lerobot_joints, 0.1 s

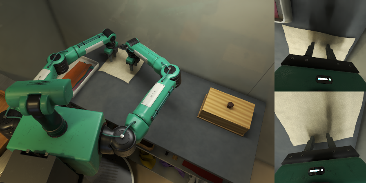R joints 93 28 -105 74 -84 78 -25, 707 -182 31, 0 0 -100, 94 -35 0, 42. L joints 85 -4 -91 36 88 -85 -71, 770 -19 29, 0 -1 -100, 94 -35 1, 41. Torso joints 542. Base. Camera -203 -361 1132, 54 9 -84, 16 -99 -1
{"right_j1.pos": 93.4, "right_j2.pos": 28.4, "right_j3.pos": -105.0, "right_j4.pos": 74.5, "right_j5.pos": -83.8, "right_j6.pos": 77.7, "right_j7.pos": -24.5, "right_grip.pos": 38, "left_j1.pos": 85.3, "left_j2.pos": -3.8, "left_j3.pos": -90.8, "left_j4.pos": 35.5, "left_j5.pos": 87.9, "left_j6.pos": -85.1, "left_j7.pos": -71.0, "left_grip.pos": 37, "t1.pos": 542.0, "forward.pos": 0.0, "left.pos": 0.0, "turn_left.pos": 0.0}

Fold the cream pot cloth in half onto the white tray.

{"right_j1.pos": 92.7, "right_j2.pos": 28.2, "right_j3.pos": -105.1, "right_j4.pos": 74.1, "right_j5.pos": -84.2, "right_j6.pos": 77.1, "right_j7.pos": -24.5, "right_grip.pos": 38, "left_j1.pos": 84.5, "left_j2.pos": -4.1, "left_j3.pos": -90.9, "left_j4.pos": 35.0, "left_j5.pos": 87.5, "left_j6.pos": -84.5, "left_j7.pos": -71.2, "left_grip.pos": 37, "t1.pos": 542.1, "forward.pos": 0.0, "left.pos": 0.0, "turn_left.pos": 0.0}
